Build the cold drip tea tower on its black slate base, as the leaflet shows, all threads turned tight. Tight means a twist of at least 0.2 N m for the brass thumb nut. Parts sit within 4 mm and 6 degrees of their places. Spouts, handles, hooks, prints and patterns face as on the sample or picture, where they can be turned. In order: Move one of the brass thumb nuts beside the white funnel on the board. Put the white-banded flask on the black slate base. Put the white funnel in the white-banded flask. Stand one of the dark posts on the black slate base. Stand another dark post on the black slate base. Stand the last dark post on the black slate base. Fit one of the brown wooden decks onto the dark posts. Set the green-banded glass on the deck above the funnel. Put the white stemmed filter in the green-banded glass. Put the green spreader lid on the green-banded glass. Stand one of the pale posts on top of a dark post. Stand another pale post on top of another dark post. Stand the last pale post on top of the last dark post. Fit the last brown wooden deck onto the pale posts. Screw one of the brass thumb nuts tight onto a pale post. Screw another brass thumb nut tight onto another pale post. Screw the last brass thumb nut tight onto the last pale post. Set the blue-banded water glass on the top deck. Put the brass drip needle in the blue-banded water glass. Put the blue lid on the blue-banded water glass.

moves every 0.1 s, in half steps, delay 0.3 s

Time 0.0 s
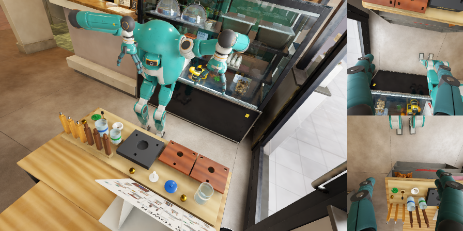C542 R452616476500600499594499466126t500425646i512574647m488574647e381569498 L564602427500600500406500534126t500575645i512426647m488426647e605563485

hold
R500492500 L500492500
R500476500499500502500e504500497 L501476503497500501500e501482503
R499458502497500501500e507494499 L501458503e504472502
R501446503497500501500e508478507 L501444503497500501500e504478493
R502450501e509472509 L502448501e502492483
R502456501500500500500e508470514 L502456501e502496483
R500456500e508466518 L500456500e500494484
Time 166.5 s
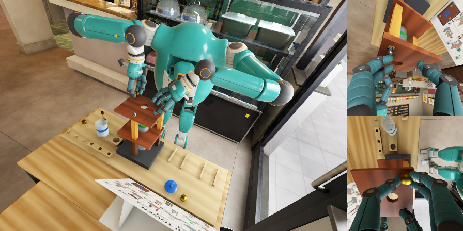C542 R476604397500600499539500592015t500484645i512517646m488515646e411556435 L499604375436577495507499400051t500534645i512466647m488467647e610569375

R500498500500606500500
R500498500500606500500
R502498501500606500500
R502500501500606500500e500484504
R502500501500606500500
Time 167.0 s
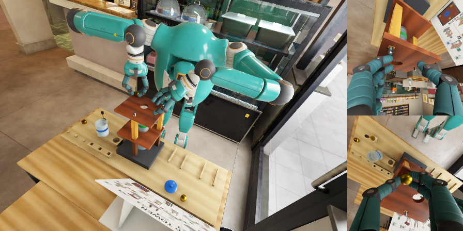C542 R475604397500600500600500507014t500484645i512517646m488515646e411553436 L499604375436577495507499400051t500534645i512466647m488467647e610569375

R502498501500604500500
R502498501500604500500
R503500499500598500500
R503500499500562500500e502488501
R501498498500522500500
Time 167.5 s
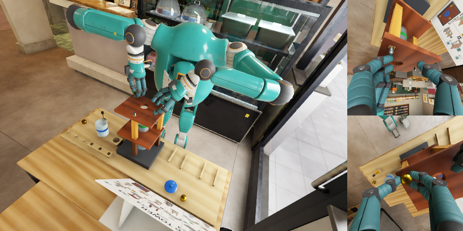C542 R475604397501600500567499426014t500484645i512517646m488515646e411550437 L499604375436577495507499400051t500534645i512467647m488467647e610569375

R501498498500504500500 Li500497500
hold
hold
R501500498500534500500 Li500497501
R501500498500570500500
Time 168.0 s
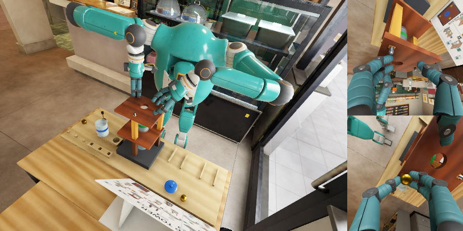C542 R475604398501600499517499401014t500484645i512516646m488515646e411548438 L499604375436577495507499400050t500534645i512467647m488467647e610569375

R501498498500582500500
R501498498500580500500
R502498496500568500500
R500498496500550500500e504488500
R499500497500528500500 Li500496501
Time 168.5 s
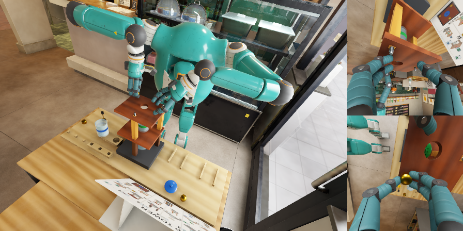C542 R475604398501600499484499401014t500484645i512516646m488515646e411547438 L499604375436577495507499400050t500534645i512467646m488467647e610569375

Ri500482492m500478491
hold
hold
Rt500514495i500491497m500488496
R496498498t500499500i500499500m500499500
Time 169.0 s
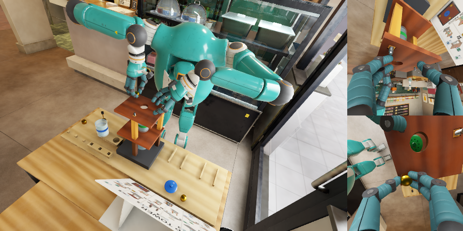C542 R476604397501600499443499418014t500484645i512514646m488516646e412545438 L499604375436576495507499400051t500534645i512467646m488467647e610569375

Rt500498500i500501500m500501500
R497496501t500498500i500503500m500503500
R497486501t500498500i500505500m500504500 Li500497501
R499476502t500493500i500510500m500508500
R497468501500494500500t500483499i500518500m500515500
R490468501500484500500t500486500i500515500
R472484505502474501500
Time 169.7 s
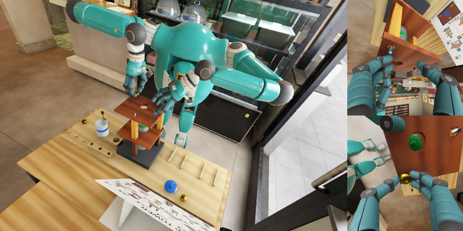C542 R475602397501600499442500418022t500480645i512518646m488520647e412545439 L499604375436576495507499400051t500534645i512466646m488467647e610569375

R455504512500468500500
R442522514500464500500i500501500
R435534515500462500500
R431544517500464500500
R429548518500464500500
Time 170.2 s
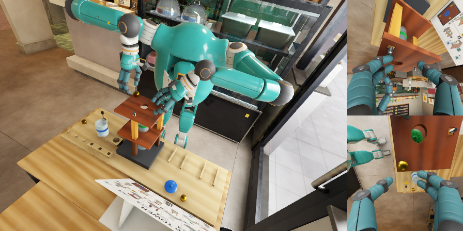C542 R468598399501600499461499408051t500465645i512534646m488534647e409544444 L499604375436576495507499400051t500534645i512466647m488467647e610569375

R427552517502462501500 Li500498501
R427554517500462500500
R426554519500462500500
R426554519500462500500
R426556519499462502500
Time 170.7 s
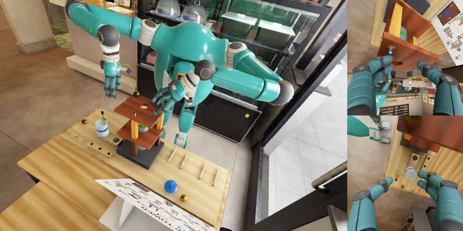C542 R451610403501600500492500400052t500465645i512534646m488534647e400550459 L499604375436576495507499400051t500534645i512466647m488467647e610569375

R425556516499462502500e493498546
R425554516500462500500
R427554517500464500500
R428558520500464500500
R430556516499462502500
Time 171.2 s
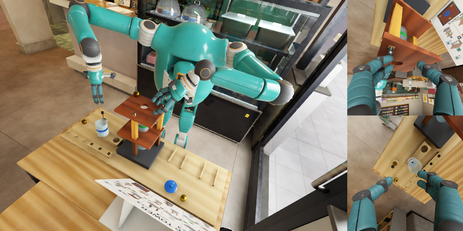C542 R428626408501600499531499405052t500465645i512534646m488534647e396552474 L499604375436577495507499400051t500534645i512466647m488467647e610569375

R434558516499462502500
R440562515500462500500
R448566512500462500500
R453570511500462500500
R460572510499462502500 Li500498500
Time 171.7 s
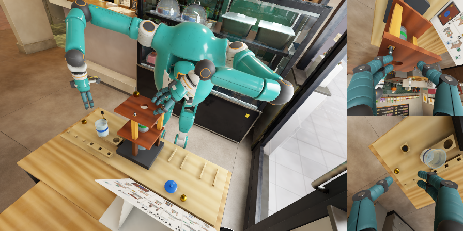C542 R409643413501600499562499421052t500465645i512534646m488534647e395554481 L499604375436576495507499400051t500534645i512466647m488467647e610569375

R468576508499464502500
R479572505500468500500
R490562501500472500500e499528481
R497544501499482502500e500516484
R500528500
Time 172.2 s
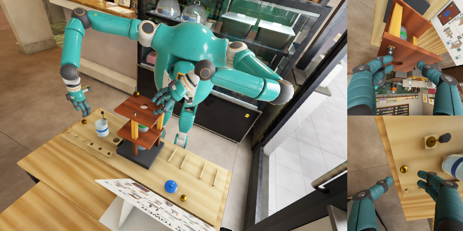C542 R398663416501600500585499447052t500465645i512534646m488534647e395562479 L499604375436576495507499400051t500534645i512466646m488467647e610569375

R499512497
hold
hold
hold
hold
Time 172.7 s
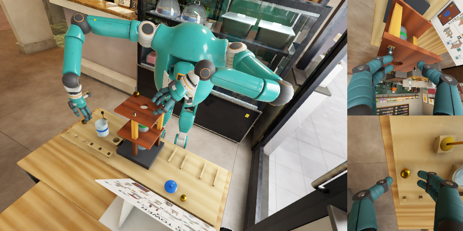C542 R397672415500600499590499457052t500465645i512534646m488534647e394567475 L499604375436577495507499400051t500534645i512466646m488467647e610569375

R499510502t500505500i500495500m500495500 Li500499501
R499522502
R499528502t500505500m500495500
R500530500t500505500i500495500m500495500
R500524500t500505500i500495500m500495500 Li500498501
R500514500t500505500i500495500m500495500
R500506500t500505500i500495500m500495500
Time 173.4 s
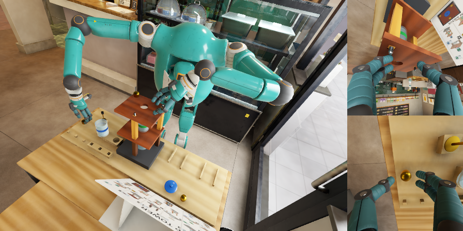C542 R397675416500600499590499457044t500469646i512530646m488530647e395569474 L499604375436576495507499400051t500534645i512467646m488467647e610569375

Rt500505500i500495500m500495500
Rt500505500i500495500m500495500
Rt500505500i500495500m500495500
Rt500505500i500495500m500495500
Rt500505500i500495500m500495500
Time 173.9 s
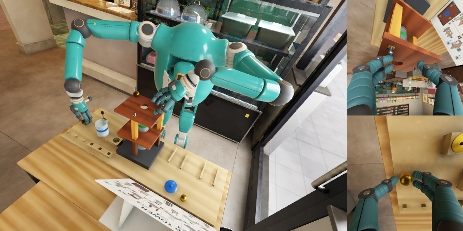C542 R397679416500600499590499457030t500476645i512523646m488523647e395571473 L499604375436576495507499400051t500534645i512466647m488467647e610569375

Rt500502500i500495500m500495500
Rt500499500i500498500m500500499
Rt500506498i500497499m500496499
Rt500511496i500494498m500493498
Rt500513495i500493497m500491497
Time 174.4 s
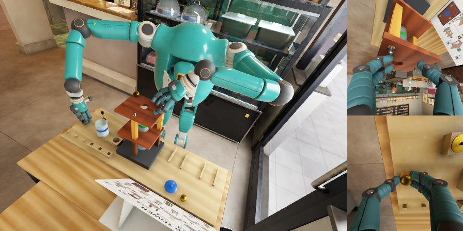C542 R397679416500600499590499457019t500481646i512517647m488518647e395571473 L499604375436576495507499400051t500534645i512466647m488467647e610569375

R500490500500498500500t500510497i500494498m500493498
R500476500500494500500i500493498m500492498
R499454497500486500500t500509497
R500434500501478498500m500492497
R501414498501470498500t500511496i500492497m500491497
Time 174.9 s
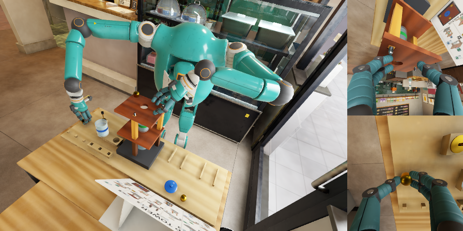C542 R397678416500600499590499457017t500483645i512517647m488517647e395571473 L499604375436576495507499400051t500534645i512466647m488467647e610569375

R501404498500466500500t500512495i500491496m500490496
R502402496500464500500t500513495i500490496m500489496
R506406497500464500500
R514412492501464498500i500491497
R519418485501466498500
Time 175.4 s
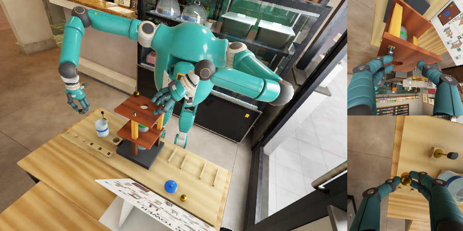C542 R397656416500600499598500482016t500483645i512516646m488517647e395560480 L499604375436576495507499400051t500534645i512466647m488467647e610569375

R527422480500466500500
R535428478500464500500
R542436473500464500500
R549442468500464500500e501490473
R559446464501464498500
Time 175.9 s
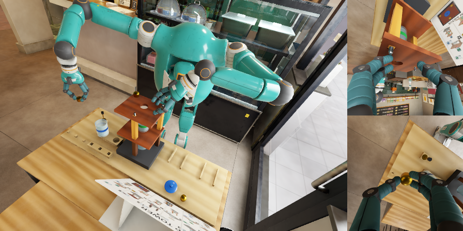C542 R401635413501600499599500513016t500483645i512516646m488517647e396552485 L499604375436576495507499400051t500534645i512466647m488467647e610569375

R564450458500466500500
R571460454500466500500
R574462452500464500500
R578462449500464500500
R580464450500464500500e519498424
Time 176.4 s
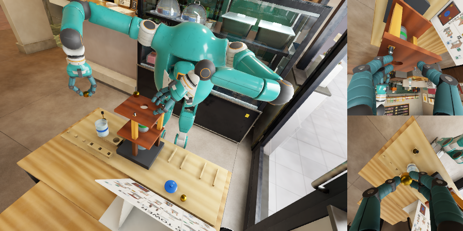C542 R418617403500600499588500548016t500483645i512516646m488517647e396551477 L499604375436576495507499400051t500534645i512466647m488467647e610569375

R580464450501466498500
R580464450501466498500
R578464449500464500500
R580462450498464499500
R580464450498464499500
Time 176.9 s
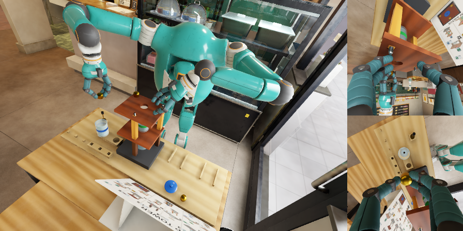C542 R440607390501600500566500575016t500483645i512516646m488517647e401551457 L499604375436576495507499400051t500534645i512466647m488467647e610569375

R578466449500464500500e551486428
R575470450500466500500
R573472453498466499500
R569480458498464499500
R561490463500466500500
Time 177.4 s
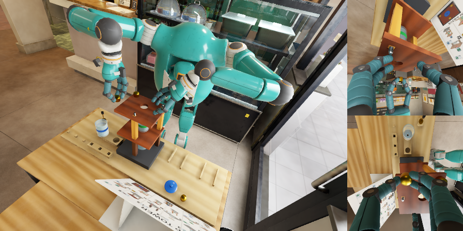C542 R460598377501600500539500592016t500483645i512516646m488517647e413550436 L499604375436577495507499400051t500534645i512466647m488467647e610569375

R548506471500470500500
R532518479498474499500
R515522490498484499500
R504520497500492500500
R498512499500478500500e499500502
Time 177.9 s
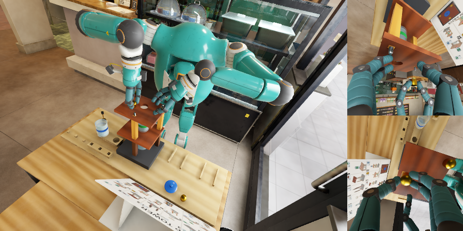C542 R478595366501600500506500600016t500483645i512516646m488517647e427550421 L499604375436576495507499400051t500534645i512466647m488467647e610569375

R498504499498458499500
R500500500498450499500 Li500499500
R500502500500454500500
R498500499499472502500
R498500499500490500500
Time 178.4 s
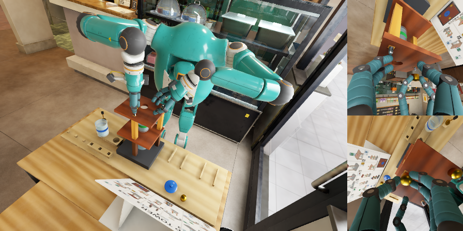C542 R479598365501600499480501598016t500483645i512516646m488517647e428551420 L499604375436576495507499400051t500534645i512466647m488467647e610569375

R500500500
hold
hold
R501508498503500499500
R501516498505498498500 Li500499501
R501518498
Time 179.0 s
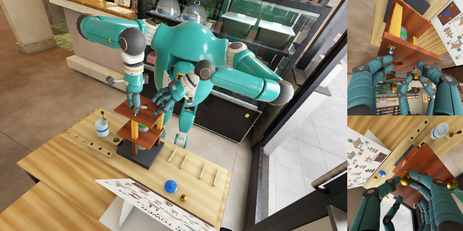C542 R479598365501600499463501593016t500483645i512516646m488517647e428552420 L499604375436576495507499400051t500534645i512466646m488467647e610569375

R501514498501500498500
R500510500
R500508500
R500508500
R500508500
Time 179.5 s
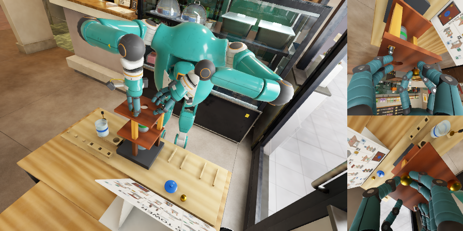C542 R480602365502600502462499593016t500483645i512516646m488517647e428554419 L499604375436576495507499400051t500534645i512466646m488467647e610569375

hold
R500504500502508501500
R500504500502544501500 Li500498501
R497504501500584500500e494492506
R497504501500602500500
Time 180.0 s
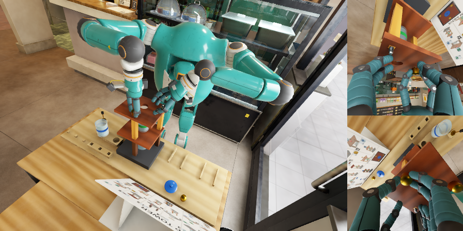C542 R479603365503600502462500593016t500483645i512516646m488517647e428555419 L499604375436576495507499400051t500534645i512467647m488467647e610569375

R497504501500604500500
R499504502500604500500e494490506
R499504502502604501500
R499504502502604501500
R499504502500604500500e495490504
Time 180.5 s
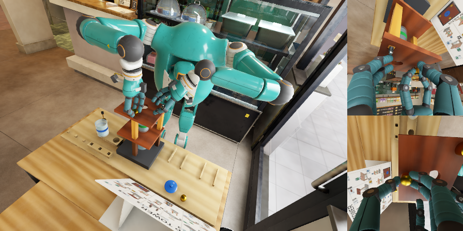C542 R479603365503600500532499595016t500483645i512516646m488517647e427554420 L499604375436576495507499400051t500534645i512466647m488467647e610569375

R499504502500604500500
R501504503501604498500
R502504501501606498500e501488503
R502504501502606501500
R502504501502604501500
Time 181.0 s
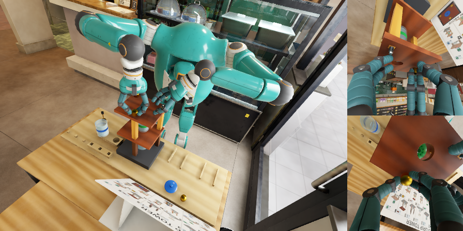C542 R479603366502600497596499526016t500483645i512516646m488517647e426551422 L499604375436576495507499400051t500534645i512467647m488467647e610569375

R502504501500604500500 Li500498500
R502504501500606500500e504486500
R503504499500606500500
R503502499500604500500
R503502499500604500500
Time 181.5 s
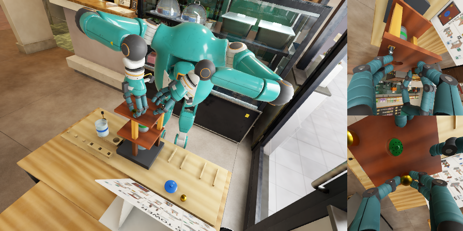C542 R479603366500600497575498434016t500483645i512516646m488517647e427548422 L499604375436576495507499400051t500534645i512467647m488467647e610569375

R501504498502604501500e510486499 Li500498501
R501502498502604501500
R501502498500604500500
R501502498500604500500e505490498
R501502498500604500500
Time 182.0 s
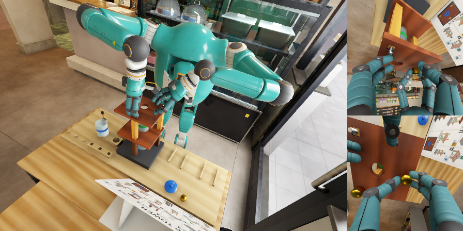C542 R480603366498600499477499403016t500483645i512516646m488517647e429545421 L499604375436577495507499400051t500534645i512466646m488467647e610569375

R501502498500604500500
R499502497500602500500e506486501
R499502497500604500500
R499502497500604500500
R498502499502596501500 Li500498501
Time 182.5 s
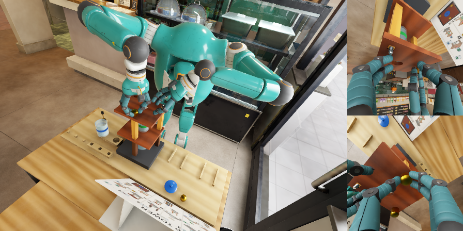C542 R480603366499600502406499465016t500483645i512516646m488517647e430542421 L499604375436576495507499400051t500534645i512466646m488467647e610569375

R498502499500560500500
hold
R500502500
R500502500500500500500
hold
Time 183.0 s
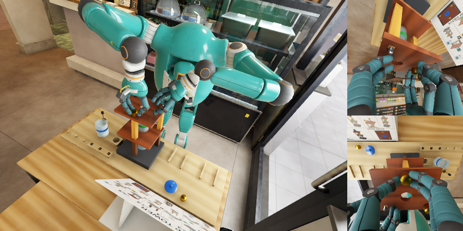C542 R480603365500600502408499539016t500483645i512516646m488517647e431539421 L499604375436576495507499400051t500534645i512466647m488467647e610569375

Rt500510496i500493498m500492497
Rt500503499i500498499m500497499
R500502500500498500500t500499500i500501500m500501500
R500500500498492499500t500498500i500502500m500502500e497494505
R499498502496482500500t500497500i500503500m500503500
R499498502496448500500t500496500i500504500m500504500
R500500500498414499500
R500500500500400500500i500502500m500502500e496512498
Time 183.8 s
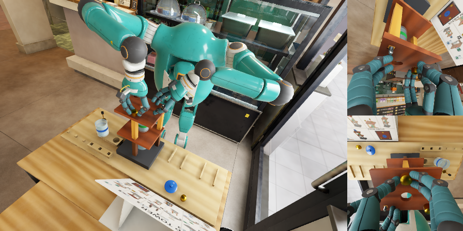C542 R480603365501600502407500537020t500481646i512518646m488519647e431539422 L499604375436576495507499400051t500534645i512466647m488467647e610569375

R500500500500396500500
R499500502500394500500
R499502502501394498500e494512499
R498500499501396498500 Li500499500
R498500499500396500500
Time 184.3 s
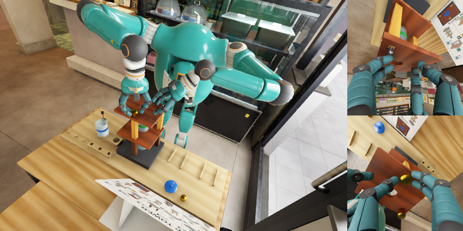C542 R480603366500600499404500473027t500478646i512521646m488522647e429541422 L499604375436577495507499400051t500534645i512466647m488467647e610569375

R497500501500396500500
R499502502500396500500e497508501
R500502500500394500500
R499500497500394500500
R498502499500396500500
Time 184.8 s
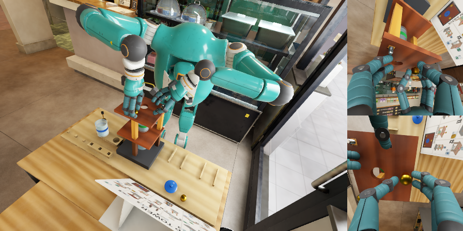C542 R479603366500600500471500404027t500477646i512521646m488522647e428545421 L499604375436577495507499400051t500534645i512466646m488467647e610569375

R498500499500396500500e498508499
R498500499500396500500 Li500499501
R499500497501394498500
R501502498501394498500e499508497
R501502498500396500500
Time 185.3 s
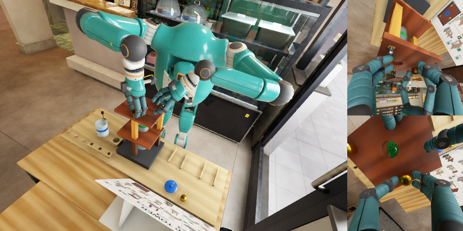C542 R479603366500600500571500430027t500477646i512521646m488522647e428548421 L499604375436576495507499400051t500534645i512466646m488467647e610569375

R499500497500396500500
R499500497500394500500
R501500498500394500500e500506500
R502502501500396500500
R501500498500396500500
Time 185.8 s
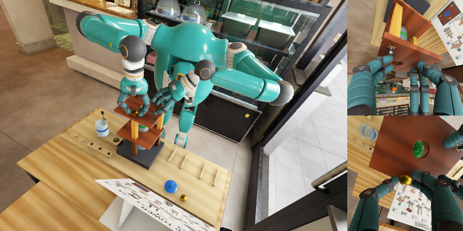C542 R479603366501600500598499522027t500477646i512521646m488522647e427551420 L499604375436576495507499400051t500534645i512466647m488467647e610569375

R501502498500394500500e501506498
R501500498500394500500 Li500498501
R500500500500396500500
R502502501501396498500
R502500501501402498500e500504500
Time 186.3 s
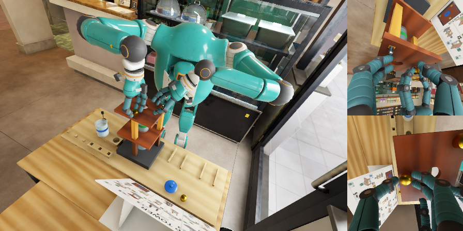C542 R479603365500600500534500594027t500477646i512521646m488522647e428553420 L499604375436576495507499400051t500534645i512467647m488467647e610569375

R501500498500440500500
R499500497498478499500
R500502500
hold
Rt500505500i500496500m500495500
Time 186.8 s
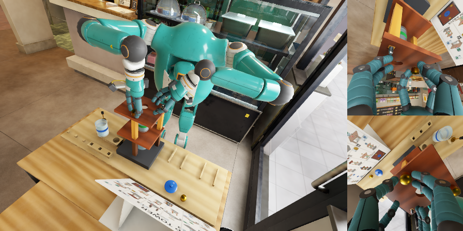C542 R480603366501600500454500589027t500477646i512521646m488522647e428555419 L499604375436577495507499400051t500534645i512466647m488467647e610569375

R498500499500502500500m500494500
Rt500505500i500496500
Rt500504499m500497499 Li500498500
R500500500500502500500t500511495i500492497m500492497
Rt500516493i500488496m500489495
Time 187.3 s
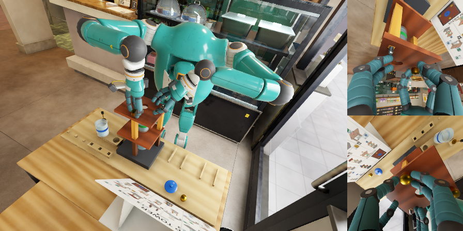C542 R480603365501600500451501587022t500480646i512519646m488519647e428555419 L499604375436576495507499400051t500534645i512466647m488467647e610569375

R500500500500508500500t500513494i500490496m500491496
R500498500502546501500t500512496i500490497m500491497
R498498499502586501500 Li500499501
R498498499500604500500e498488504
R497500501500608500500i500491497
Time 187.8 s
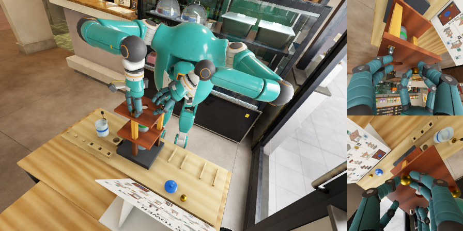C542 R480603365501600500453501589016t500483645i512517646m488516646e427555419 L499604375436576495507499400051t500534645i512466646m488467647e610569375

R499500502500608500500t500511495m500492497
R499500502500608500500t500510496i500492498m500493498
R499500502500608500500t500509497i500493498m500494498e501488503
R499498502502608501500
R499500502502606501500
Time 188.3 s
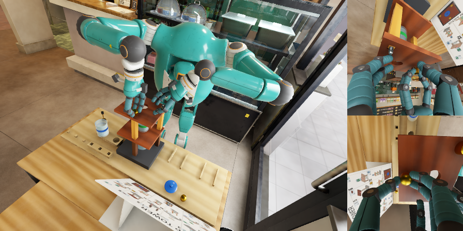C542 R479603365501600500543500590016t500483645i512517646m488516646e427553420 L499604375436576495507499400051t500534645i512466647m488467647e610569375

R502500501500606500500t500509497i500494498e499488502
R502500501500608500500t500508497m500495499
R501500503500608500500
R500498500500608500500i500495498m500496499 Li500500501
R502500501500608500500t500507497e504484502
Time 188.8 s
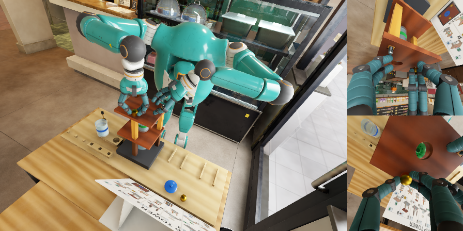C542 R479603366501600500599499511017t500483645i512517646m488516646e427550421 L499604375436576495507499400051t500534645i512466647m488467647e610569375

R502500501500608500500
R502500501500608500500
R502500501500608500500
R502500501500606500500t500508497i500494498m500495498e504486502 Li500499500
R501500498500606500500t500509497m500494498
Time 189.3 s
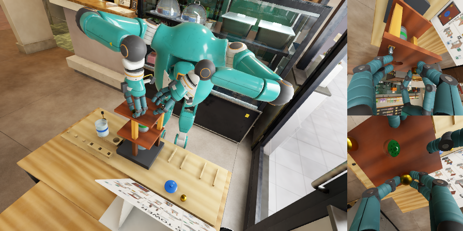C542 R479603366501600500561499421017t500482645i512517646m488517647e427548421 L499604375436577495507499400051t500534645i512466647m488467647e610569375

R501498498500608500500i500493498
R501498498500608500500e504486500
R501500498500608500500
R501500498500608500500
R501498498500608500500e505484503
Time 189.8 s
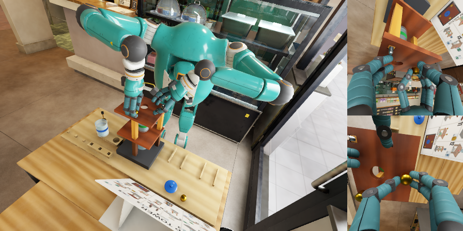C542 R479603366500600500465500406017t500483645i512517646m488516646e428545422 L499604375436577495507499400051t500534645i512466646m488467647e610569375

R501500498500608500500
R499500497500606500500
R499500497501606498500t500508497i500494498m500495498e505482503
R498500499500600500500
R498498499500562500500
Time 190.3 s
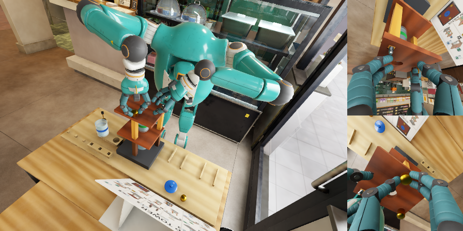C542 R480603366500600499402500481017t500483645i512517646m488516646e429541422 L499604375436577495507499400051t500534645i512466646m488467647e610569375

R500498500500522500500
hold
R500500500
Rt500506498i500495498m500496499
Rt500502500i500498500m500499500 Li500499501
